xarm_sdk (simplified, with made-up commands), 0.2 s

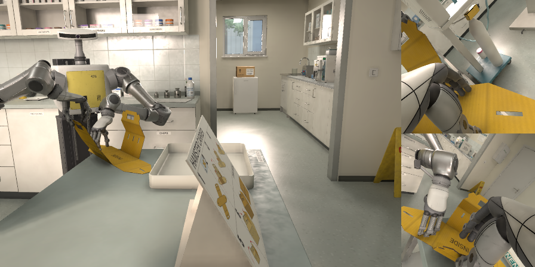R 622 -218 999, -4 22 -98, 2 98 22, 32, tips 12 13 134, 25 59 136, 6 63 135, -11 60 132. L 509 -99 838, 4 4 -100, -52 86 1, 69, tips 12 -8 134, 25 -93 135, 7 -94 136, -11 -94 131. Base. Camera 1968 -654 1236, -76 61 -22, 63 77 -2
right.set_servo_cartesian([621.8, -217.9, 998.9, 167.4, -2.4, 179.4])
right.set_gripper_position(260)
right.move_thumb(12.4, 13.1, 134.0)
right.move_index(25.1, 59.1, 135.5)
right.move_middle(6.0, 62.9, 135.2)
right.move_ring(-11.1, 59.7, 131.5)
left.set_servo_cartesian([509.5, -99.0, 838.2, 179.3, 2.9, -148.8])
left.set_gripper_position(569)
left.move_thumb(11.6, -7.9, 134.0)
left.move_index(24.9, -93.0, 135.3)
left.move_middle(6.7, -93.9, 135.5)
left.move_ring(-11.2, -94.2, 131.4)
base.move(0.0, 0.0, 0.0)

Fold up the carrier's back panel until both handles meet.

right.set_servo_cartesian([623.0, -204.7, 1003.0, 171.4, -2.7, 179.2])
right.set_gripper_position(217)
right.move_thumb(12.8, 14.3, 133.9)
right.move_index(25.1, 54.7, 135.7)
right.move_middle(6.0, 58.0, 135.2)
right.move_ring(-11.1, 56.2, 131.5)
left.set_servo_cartesian([508.4, -98.6, 831.2, 177.8, 3.0, -149.0])
left.set_gripper_position(581)
left.move_thumb(11.5, -8.2, 134.0)
left.move_index(26.8, -96.9, 135.5)
left.move_middle(6.5, -94.2, 135.5)
left.move_ring(-11.1, -94.4, 131.4)
